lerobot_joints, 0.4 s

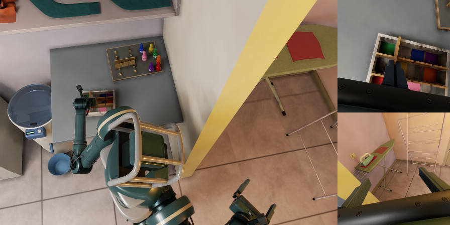R joints 23 67 41 142 -94 90 33, 353 -315 485, 91 24 -33, 24 -97 -5, 110. L joints -48 -9 78 127 -135 69 3, -1 571 55, 23 48 -85, 90 -43 0, 3. Torso joints 483. Base. Camera -42 -220 1433, 27 33 -91, 85 -52 6
{"right_j1.pos": 23.2, "right_j2.pos": 66.5, "right_j3.pos": 41.2, "right_j4.pos": 142.0, "right_j5.pos": -94.5, "right_j6.pos": 89.6, "right_j7.pos": 33.3, "right_grip.pos": 100, "left_j1.pos": -47.6, "left_j2.pos": -8.6, "left_j3.pos": 78.2, "left_j4.pos": 126.6, "left_j5.pos": -135.4, "left_j6.pos": 69.2, "left_j7.pos": 2.6, "left_grip.pos": 3, "t1.pos": 482.6, "forward.pos": 0.0, "left.pos": 0.0, "turn_left.pos": 0.0}

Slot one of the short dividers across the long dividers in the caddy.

{"right_j1.pos": 23.2, "right_j2.pos": 66.4, "right_j3.pos": 41.2, "right_j4.pos": 142.1, "right_j5.pos": -94.6, "right_j6.pos": 89.6, "right_j7.pos": 33.3, "right_grip.pos": 100, "left_j1.pos": -49.0, "left_j2.pos": -8.5, "left_j3.pos": 75.3, "left_j4.pos": 124.9, "left_j5.pos": -136.1, "left_j6.pos": 65.8, "left_j7.pos": 3.5, "left_grip.pos": 0, "t1.pos": 483.3, "forward.pos": -0.2, "left.pos": 0.2, "turn_left.pos": 0.0}
